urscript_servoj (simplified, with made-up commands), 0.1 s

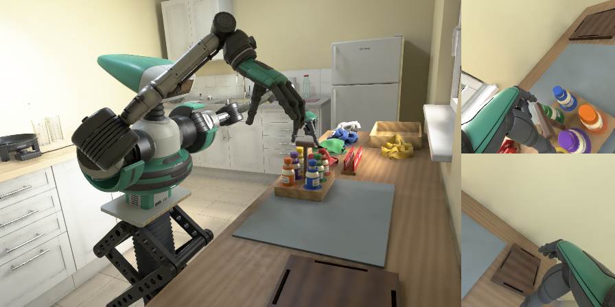R joints 123 38 -70 90 -100 102 -131, 534 -141 380, -1 0 -100, 100 0 -1, 96, tips 15 -12 123, 21 106 124, 4 106 125, -13 107 122, -28 104 102. L joints 129 95 -97 116 95 -73 4, 455 376 201, 0 -1 -100, -95 31 -1, 65, tips 15 8 124, 15 -101 125, 7 -43 74, -10 -40 66, -21 -39 60. Torso joints 204. Base. Camera 789 -793 509, -48 84 -27, 88 47 -8
right: servoj([2.1530, 0.6704, -1.2132, 1.5772, -1.7517, 1.7799, -2.2846])
right: rq_move(0)
right: set_thumb([0.015, -0.012, 0.123])
right: set_index([0.021, 0.106, 0.124])
right: set_middle([0.004, 0.106, 0.125])
right: set_ring([-0.013, 0.107, 0.122])
right: set_little([-0.028, 0.104, 0.102])
left: servoj([2.2487, 1.6561, -1.6987, 2.0198, 1.6638, -1.2752, 0.0716])
left: rq_move(82)
left: set_thumb([0.015, 0.008, 0.124])
left: set_index([0.015, -0.101, 0.125])
left: set_middle([0.007, -0.043, 0.074])
left: set_ring([-0.010, -0.040, 0.066])
left: set_little([-0.021, -0.039, 0.060])
set_torso([0.204])
set_base([0.000, 0.000, 0.0000])

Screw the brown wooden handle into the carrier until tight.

left: servoj([2.2464, 1.6561, -1.6988, 2.0267, 1.6500, -1.2738, 0.0953])
left: rq_move(86)
left: set_thumb([0.015, 0.006, 0.124])
left: set_index([0.015, -0.099, 0.125])
left: set_little([-0.021, -0.039, 0.059])
set_base([0.000, 0.000, -0.0002])
